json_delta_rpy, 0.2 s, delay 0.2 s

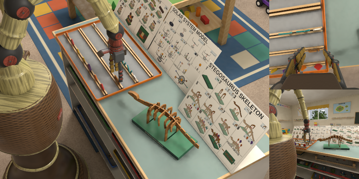R 430 279 75, -1 0 -100, 54 -84 -1, 71. Camera 743 -1068 1466, -11 67 -74, 99 16 -1

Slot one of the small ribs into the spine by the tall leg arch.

{"arm": {"position": {"x": -0.1, "y": 0.7, "z": -13.8}, "rotation": {"roll": 0.0, "pitch": -0.4, "yaw": 0.0}}}
